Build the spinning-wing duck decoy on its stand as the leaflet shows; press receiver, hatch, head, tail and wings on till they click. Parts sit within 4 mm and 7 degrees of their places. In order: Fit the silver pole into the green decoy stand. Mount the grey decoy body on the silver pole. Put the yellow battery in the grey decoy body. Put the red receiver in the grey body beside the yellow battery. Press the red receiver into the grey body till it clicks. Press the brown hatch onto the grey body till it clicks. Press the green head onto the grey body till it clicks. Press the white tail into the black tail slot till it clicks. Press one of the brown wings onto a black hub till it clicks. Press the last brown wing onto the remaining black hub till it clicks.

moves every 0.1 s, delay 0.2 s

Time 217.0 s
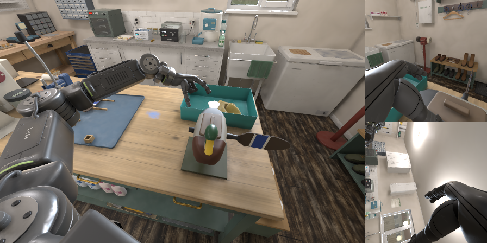C543 R630537268525526593437431536081t512490604i520587605m505589605r492533558l482532556e609594177 L515575362553574458424519438081t513509603i520412604m506411605r492467555l482467550e416560321 E527542

Rl501500498 B500501500
B497506505
B492516513
Rr500501499l500500499 B487528522
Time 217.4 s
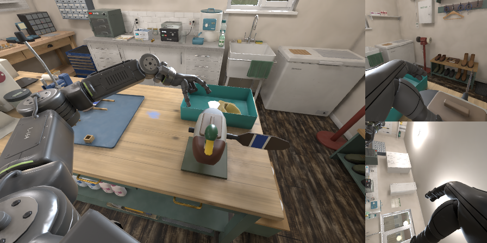C543 R630537268525526593437431536081t512490603i520587605m506590605r492533557l483532552e608594177 L514575362552574458424518438081t513509603i520412604m506411605r492467555l482467550e415560321 E527542

B481539530
B477548538
B473555543
Rl500501499 B471558546
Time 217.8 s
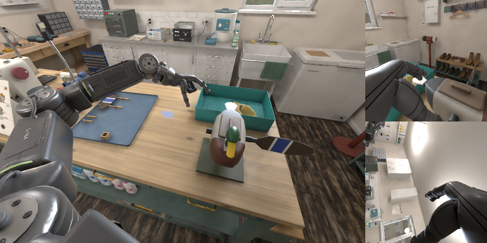C543 R629537268525526593437431536081t512490603i520587605m506590605r492534556l482532551e607594177 L514575362552574458424519438081t513509603i520412604m506411605r492467555l482467550e414560321 E527542

B470559547
B471557546
B474553543
B477547538
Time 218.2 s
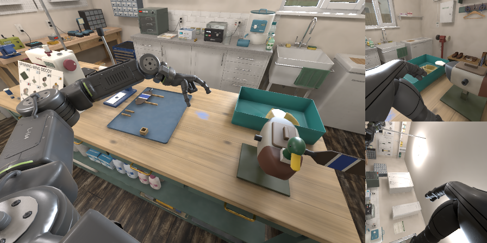C543 R630537268525526593437431536081t512490603i520587605m506590605r492534556l482533550e609594177 L515575362553574458424519438081t513509603i520412604m506411605r492467555l482467550e416560321 E527542

B481539531
B486529522
B492517513
B498507507
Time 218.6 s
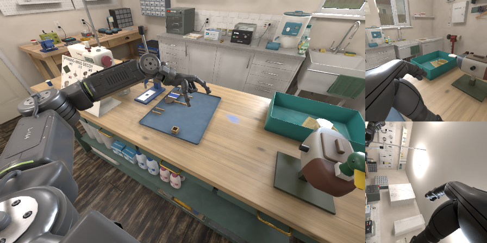C543 R630536268525526593437432536081t512490603i520587605m506590605r492534556l482533550e611594177 L515575362553573457424519438081t513509603i520412604m506411605r492467555l482467550e418560321 E527542

B501506512
B504514526
B505524543
B506532557
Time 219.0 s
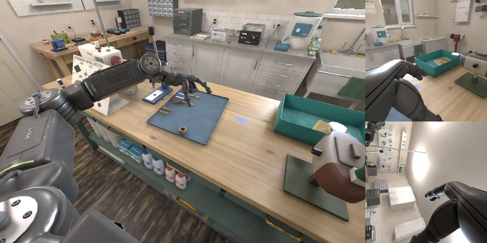C543 R630538269525526593438431536081t512490603i520587605m506590605r492534556l482533550e606594179 L514575362552574458424518438081t513509603i520412604m506411605r492467555l482467550e413560323 E527542

B506538567
B507541572
B507541573
B507539570
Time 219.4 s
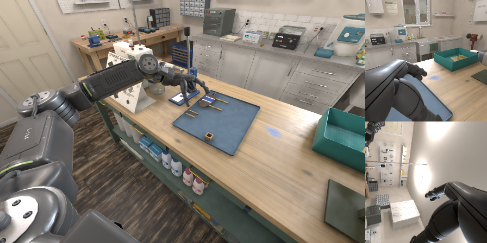C543 R629537268525527593437432536081t512490603i520587605m506590605r492534556l482533550e609594176 L514575362553574457424519438081t513509603i520412604m506411605r492467555l482467550e416560320 E527542

B506536564
B506530554
B504523541
B503514525
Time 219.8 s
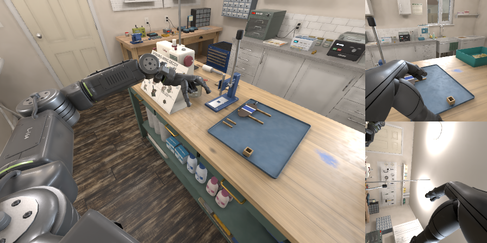C543 R630537268525527593437431536081t512490603i520587605m506590605r492534556l482533550e609594176 L515575362553574457424519438081t513509603i520412604m506411605r492467555l482467550e416560320 E527542

B502505511
B504499509
B509496518
B517495531
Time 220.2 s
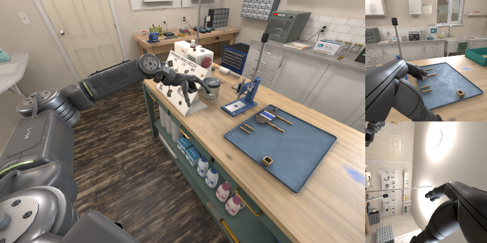C543 R630537268525526593437431536081t512490603i520587605m506590605r492534556l482533550e609594177 L515575362553574458424519438081t513509603i520412604m506411605r492467555l482467550e417560321 E527542

B523495542
B529494553
B533493562
B537492569
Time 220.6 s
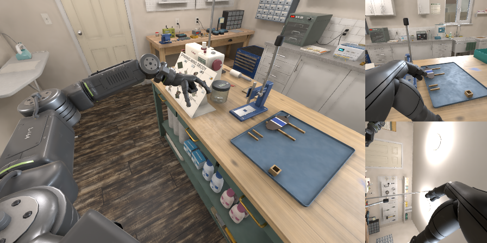C543 R630537269525526593437431536081t512490603i520587605m506590605r492534556l482533550e609594178 L515575362553574458424519438081t513509603i520412604m506411605r492467555l482467550e416560322 E527542

B540492575
B542492579
B543491581
B543491581
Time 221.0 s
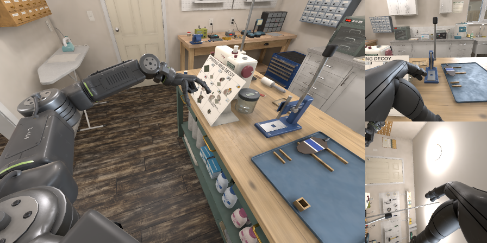C543 R630537268525526593437431536081t512490603i520587605m506590605r492534556l482533550e608594178 L515575362553574458424519438081t513509603i520412604m506411605r492467555l482467550e416560322 E527542

B543492579
B541492575
B537492569
B532493562
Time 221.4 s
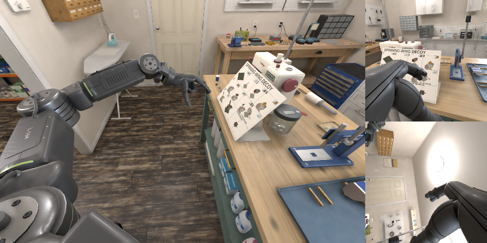C543 R630537268525527593437431536081t512490603i520587605m506590605r492534556l482533550e608594177 L515575362553574458424519438081t513509603i520412604m506411605r492467555l482467550e415560321 E527542

B528494553
B523495543
B517496531
B510497519
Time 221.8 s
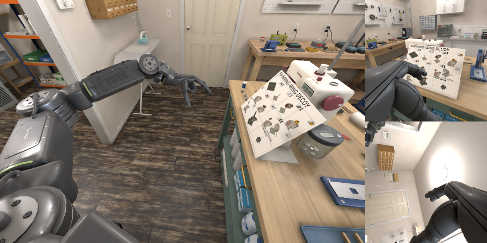C543 R630537268525527593437431536081t512490603i520587605m506590605r492534556l482533550e608594177 L514575362553574458424519438081t513509603i520412604m506411605r492467555l482467550e415560320 E527542

hold
hold
hold
hold
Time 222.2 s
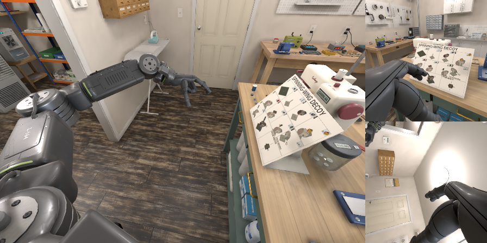C543 R629537268525526593437431536081t512490603i520587605m506590605r492534556l482533550e608594177 L514575361553574458424519438081t513509603i520412604m506411605r492467555l482467550e415560320 E527542

hold
hold
hold
hold
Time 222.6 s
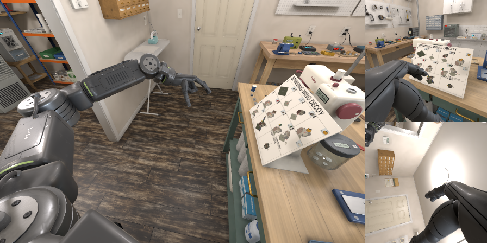C543 R630537268525527593437431536081t512490603i520587605m506590605r492534556l482533550e609594177 L515575362553574457424519438081t513509603i520412604m506411605r492467555l482467550e416560321 E527542

hold
E498500
E483499
E456498
